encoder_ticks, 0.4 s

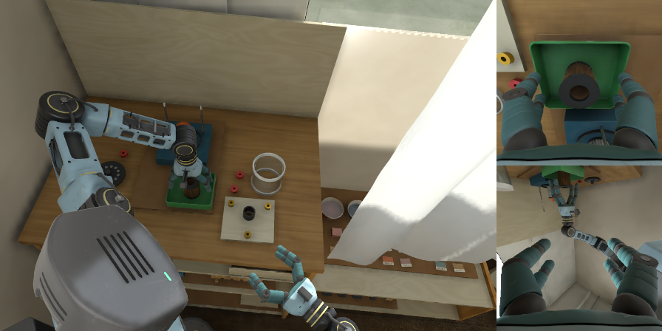R joints 47 46 -75 104 -25 48 -12, 357 38 220, -25 97 0, -97 -25 0, 80, tips 19 -48 131, 19 48 131, -19 48 131, -19 -48 131. L joints 37 99 -66 119 82 -62 -11, 324 431 77, 0 0 -100, -82 57 0, 109, tips 19 63 132, 19 -62 132, -19 -62 132, -19 62 132. Torso joints 784. Base. Camera 137 -150 1052, 33 46 -82, 86 -51 5
2579,2568,1199,3234,1766,2597,1914,80,19,-48,131,19,48,131,-19,48,131,-19,-48,131,2474,3180,1297,3407,2985,1344,1924,109,19,63,132,19,-62,132,-19,-62,132,-19,62,132,784,0,0,2048

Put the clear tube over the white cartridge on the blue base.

2579,2568,1199,3234,1766,2597,1914,80,19,-48,131,19,49,131,-19,48,131,-19,-49,131,2478,3187,1302,3412,2992,1338,1922,112,19,66,131,19,-67,131,-19,-66,131,-19,65,131,784,0,0,2048
